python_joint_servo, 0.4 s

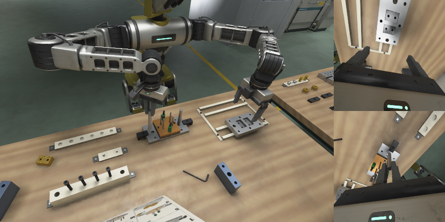R joints 107 47 -100 120 -79 87 -63, 371 -164 151, 0 -1 -100, -72 -69 0, 13. L joints 98 40 -91 87 96 -94 -45, 500 201 158, 0 0 -100, 100 -3 0, 104. Torso joints 409. Base. Camera 813 -338 627, -62 35 -70, 42 90 8
right.servo_j([1.865, 0.827, -1.741, 2.087, -1.380, 1.522, -1.094])
right.gripper.move(0.013)
left.servo_j([1.702, 0.694, -1.588, 1.512, 1.667, -1.641, -0.784])
left.gripper.move(0.104)
torso.move(0.409)
base.move(0.000, 0.000, 0.000)

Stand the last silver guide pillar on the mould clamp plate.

right.servo_j([1.824, 0.783, -1.767, 2.089, -1.425, 1.470, -1.050])
right.gripper.move(0.000)
